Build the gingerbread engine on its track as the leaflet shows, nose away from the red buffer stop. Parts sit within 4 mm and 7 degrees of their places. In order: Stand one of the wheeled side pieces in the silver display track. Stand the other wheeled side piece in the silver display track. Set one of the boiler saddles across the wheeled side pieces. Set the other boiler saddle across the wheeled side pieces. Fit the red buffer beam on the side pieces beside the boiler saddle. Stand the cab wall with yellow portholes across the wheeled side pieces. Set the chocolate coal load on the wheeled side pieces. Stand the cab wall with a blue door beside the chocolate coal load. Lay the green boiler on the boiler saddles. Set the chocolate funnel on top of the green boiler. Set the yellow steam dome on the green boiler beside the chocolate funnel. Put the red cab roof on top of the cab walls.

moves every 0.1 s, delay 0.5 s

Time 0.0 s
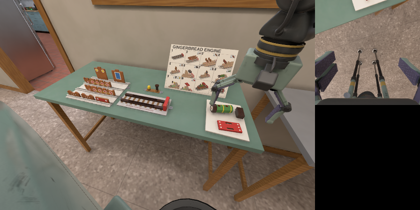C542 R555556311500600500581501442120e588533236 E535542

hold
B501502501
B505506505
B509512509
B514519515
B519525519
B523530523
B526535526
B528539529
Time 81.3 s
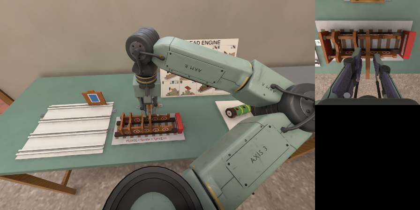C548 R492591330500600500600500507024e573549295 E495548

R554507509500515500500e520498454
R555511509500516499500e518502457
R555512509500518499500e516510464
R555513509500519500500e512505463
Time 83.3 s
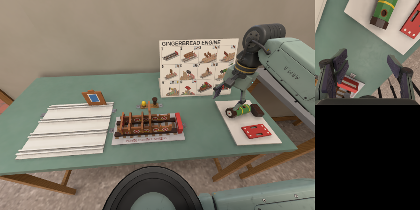C548 R575592343499600500557500418082e585550256 E495548

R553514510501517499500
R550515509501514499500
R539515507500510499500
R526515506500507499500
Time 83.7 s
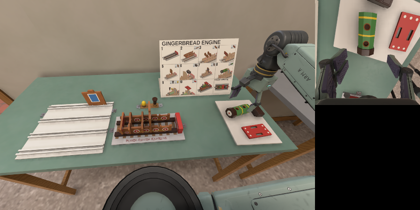C548 R596597346499600500533500406082e585551258 E495548

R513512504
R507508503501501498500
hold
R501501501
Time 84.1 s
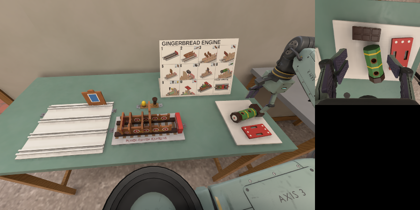C548 R618602350499600500509500400082e585555267 E495548

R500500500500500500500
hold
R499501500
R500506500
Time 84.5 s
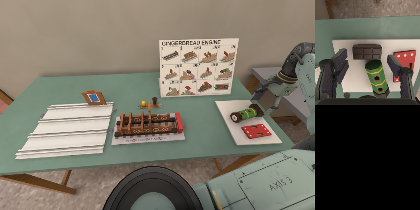C548 R626607351500600500503500400082e584558272 E495548

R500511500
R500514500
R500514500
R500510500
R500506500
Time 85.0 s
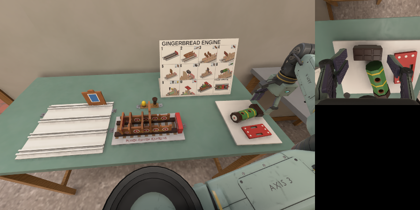C548 R626608351500600500503500400082e585558272 E495548

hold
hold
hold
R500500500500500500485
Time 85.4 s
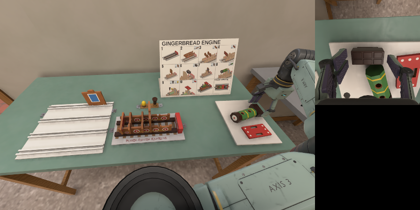C548 R626612351500600500503500400082e585561271 E495548

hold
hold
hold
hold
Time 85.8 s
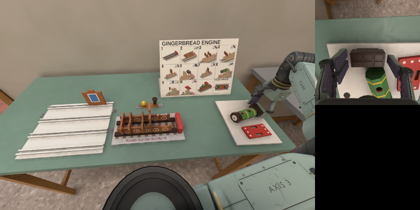C548 R626614351500600500503500400082e585561271 E495548

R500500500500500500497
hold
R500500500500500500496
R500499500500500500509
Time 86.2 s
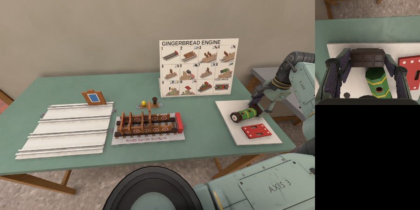C548 R626614351500600500503500400068e585561271 E495548

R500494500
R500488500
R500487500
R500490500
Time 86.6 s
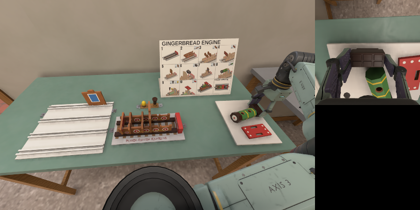C548 R626614351500600500503500400067e585561271 E495548

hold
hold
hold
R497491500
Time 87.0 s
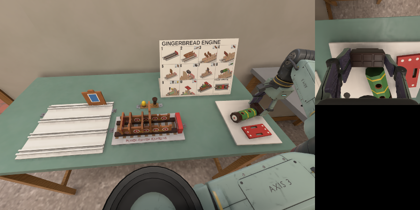C548 R626611351500600500503500400067e585560271 E495548

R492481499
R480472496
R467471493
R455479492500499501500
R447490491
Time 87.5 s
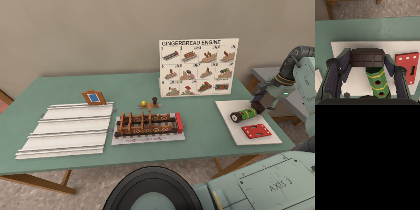C548 R626610351500600500503500400067e585559271 E495548

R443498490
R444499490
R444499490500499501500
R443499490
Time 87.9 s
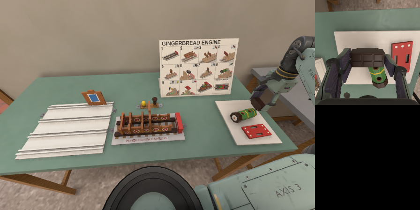C548 R618600350501600500503500400067e585554267 E495548

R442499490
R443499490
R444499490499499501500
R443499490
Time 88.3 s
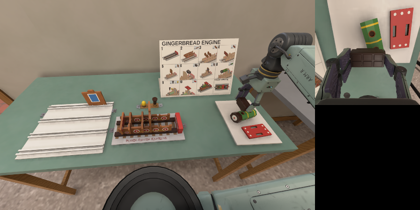C548 R596597346501600500504500400067e585551257 E495548

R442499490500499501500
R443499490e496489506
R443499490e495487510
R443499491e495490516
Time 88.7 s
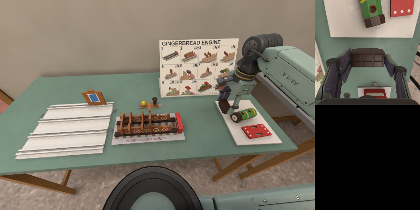C548 R573597342501600501505500400067e585548253 E495548

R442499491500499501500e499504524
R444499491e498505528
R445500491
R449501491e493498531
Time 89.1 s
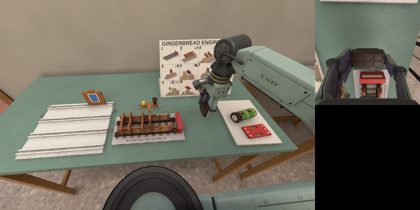C548 R550597338501600500506500400067e583545254 E495548

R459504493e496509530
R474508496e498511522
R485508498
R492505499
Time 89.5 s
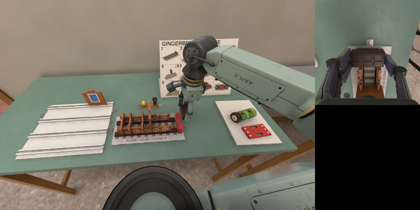C548 R529596335501600501507501400067e582543263 E495548

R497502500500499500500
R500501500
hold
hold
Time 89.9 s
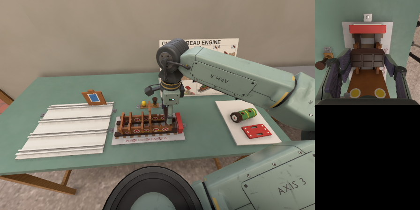C548 R510598331500600500507500400067e580544274 E495548

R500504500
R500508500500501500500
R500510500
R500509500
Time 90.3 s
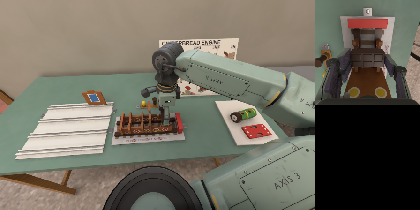C548 R508599331500600500508500400067e579544276 E495548

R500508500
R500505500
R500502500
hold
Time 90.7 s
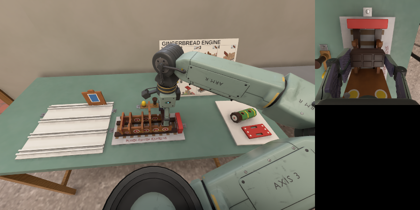C548 R508601331500600500507500400067e580545276 E495548

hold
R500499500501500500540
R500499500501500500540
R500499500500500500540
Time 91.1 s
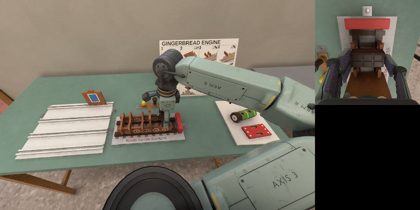C548 R508604331500600500507500400067e580546276 E495548

R500497500499500500540
R500490500
R498481501
R491469503
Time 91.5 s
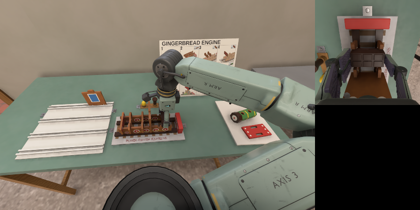C548 R508604331500600501507501400071e580546276 E495548

R483459507
R475456510
R468460512e479487535
R459474515e475492543
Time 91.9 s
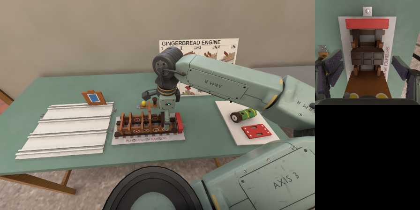C548 R508602331500600500507500400104e580546276 E495548

R453490518e470499550
R449500520e466503552
R447504520501499500500e463502548
R449505519e461498540
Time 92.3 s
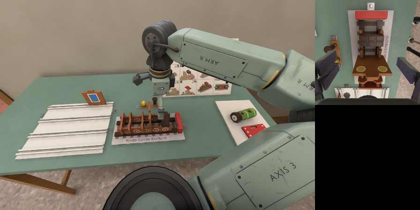C548 R500585334500600500507500400114e575538281 E495548

R448505519e459507542
R448506519e457510540
R447507520
R447506520
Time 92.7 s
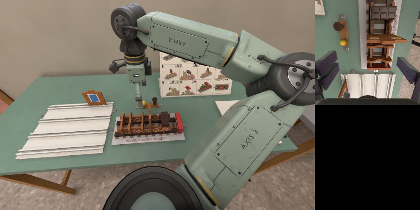C548 R481581341500600500507499400114e563537301 E495548

R448505519
R448505520
R449505520
R451505519
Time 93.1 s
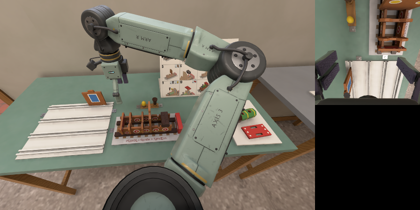C548 R460584349501600500508500400114e546539318 E495548

R454505517
R464505514
R475505510
R487504506
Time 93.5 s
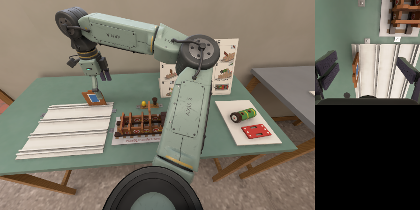C548 R439586357501600500508499400114e525539328 E495548

R493503503
R497502502
hold
hold
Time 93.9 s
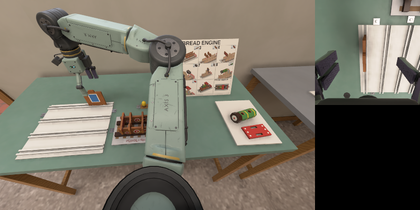C548 R422587363501600500508500400114e506540333 E495548

hold
R501508500500500501460
R501517500500500501460
R501523501500500500460
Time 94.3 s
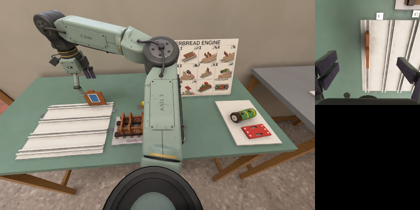C548 R419589364500600500508500400114e502541334 E495548

R500523500500500500460
R500517500499500500460
R500510500500500500460
R500504500500500500460
R500501499500500500460
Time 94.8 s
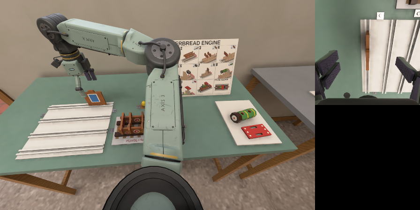C548 R419591364500600500508500400111e504543334 E495548

R500500500500500500461
hold
hold
hold
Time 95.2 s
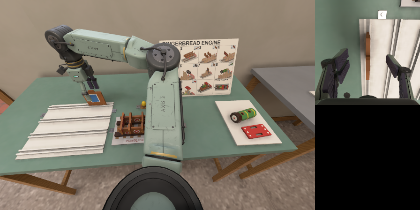C548 R419599365500600500508500400073e504546335 E495548

hold
hold
hold
hold
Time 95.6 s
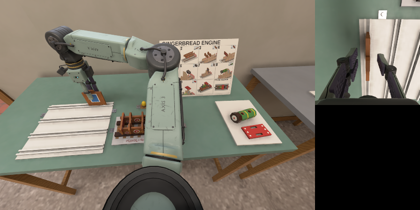C548 R419599364500600500508500400037e504546335 E495548

R500500500500500500484
hold
hold
hold
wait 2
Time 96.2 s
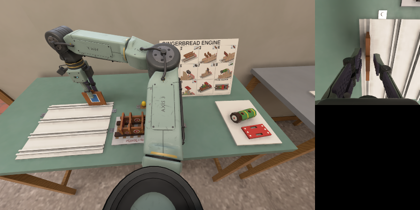C548 R419599364500600500508500400025e504546335 E495548

hold
hold
R500500500500500500507
hold
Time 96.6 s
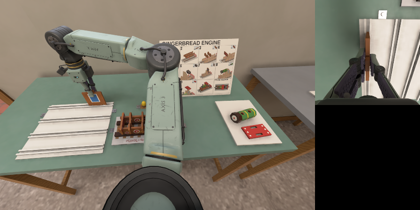C548 R419599364500600500508500400008e504546335 E495548

hold
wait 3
R500500500500500500493
hold
hold
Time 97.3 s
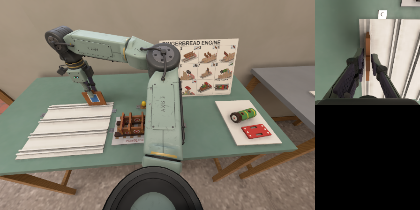C548 R419599364500600500508500400015e504546335 E495548

hold
hold
hold
R500493500
R500487500
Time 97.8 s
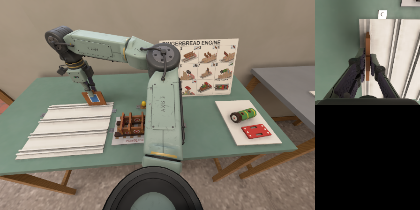C548 R419599364500600500508500400008e504546335 E495548

R500487500
R500492500
R500496500
hold
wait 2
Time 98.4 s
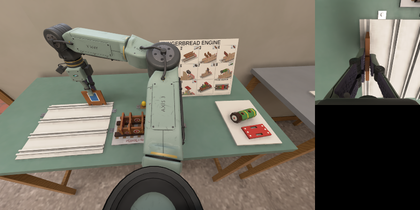C548 R419597364500600500508500400008e504545335 E495548

R506492498500498500500
R513484495500495500500
R525477490500490500500
R535477486500485500500
